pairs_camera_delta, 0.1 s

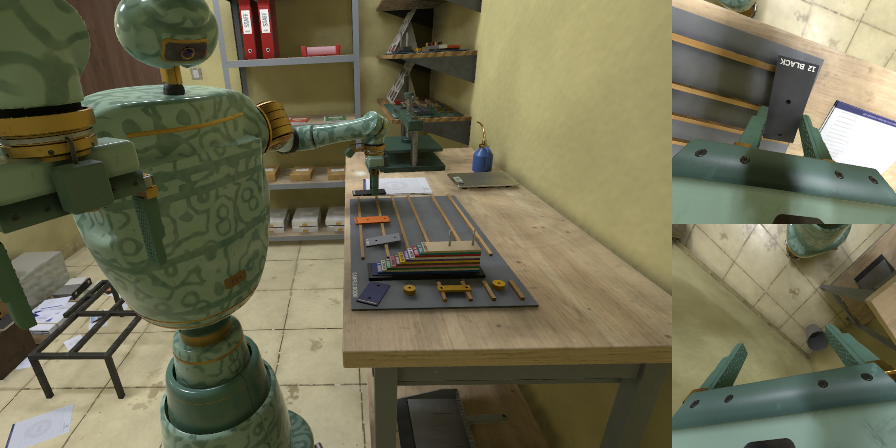R -223 51 362, 5 92 40, 56 -35 75, 110. L 127 -116 1296, 4 91 40, -4 -40 92, 44. Base. Camera 463, -5 -92 -40

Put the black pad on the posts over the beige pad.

R: position x=+0 y=+0 z=+0 | L: position x=+3 y=-34 z=-32 rotation rx=-0.1 ry=+0.0 rz=+0.1 grip=-9
